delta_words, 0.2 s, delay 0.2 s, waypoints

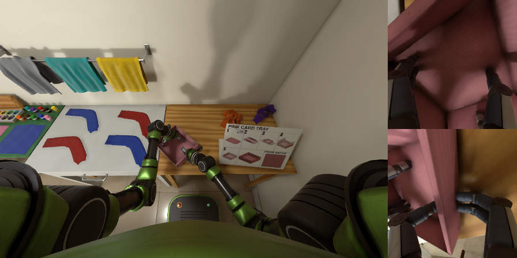R -46 850 320, -30 91 29, 66 41 -63, 18, tips 0 -21 130, 12 14 129, -12 14 129. L -150 851 425, 0 100 1, 99 0 17, 126, tips 0 75 146, 12 -74 147, -12 -74 147. Base. Head 0 57. Camera 869, 0 84 54, 100 0 0

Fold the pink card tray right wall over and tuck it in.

R up 2 tipnear 7 tipright 7 open 2t500499500i500501500m500501500 L left 1 down 3 tipleft 1t500498501i500500501m500501501 B500500500 E503500
